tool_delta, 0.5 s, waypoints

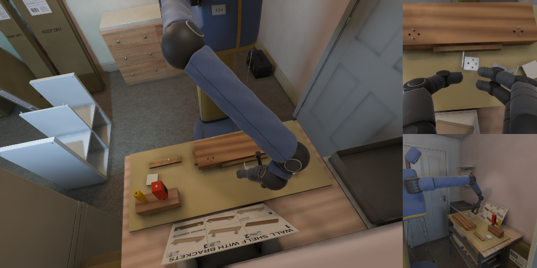R 174 801 337, -3 89 46, 100 -1 9, 26, tips 0 -25 159, 15 24 160, -15 24 160. Camera 914, -6 82 57, 100 7 0

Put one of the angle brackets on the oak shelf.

R492497508499503503499t500500500i500500500m500500500
